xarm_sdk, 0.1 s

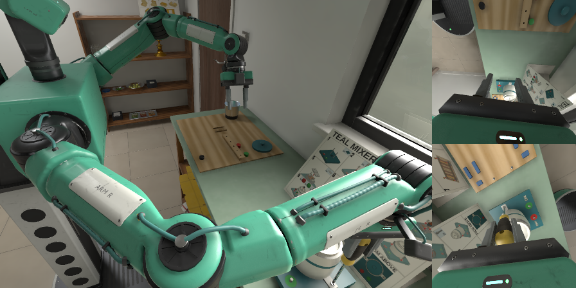R 665 -604 197, -1 -5 -100, -95 31 0, 32. L 620 -68 311, -5 -36 -93, 99 -15 1, 50. Base. Camera 275 -729 647, 30 76 -57, 94 -35 3
right.set_servo_cartesian([665.5, -603.6, 197.4, -179.9, -2.7, -108.1])
right.set_gripper_position(250)
left.set_servo_cartesian([619.6, -68.0, 310.9, 179.6, 21.5, 81.4])
left.set_gripper_position(388)
base.move(0.0, 0.0, 0.0)

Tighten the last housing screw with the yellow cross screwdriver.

right.set_servo_cartesian([665.3, -603.9, 197.7, -179.9, -2.7, -83.1])
right.set_gripper_position(1)
left.set_servo_cartesian([619.5, -68.0, 311.0, 179.6, 21.5, 81.4])
base.move(0.1, 0.0, 0.0)
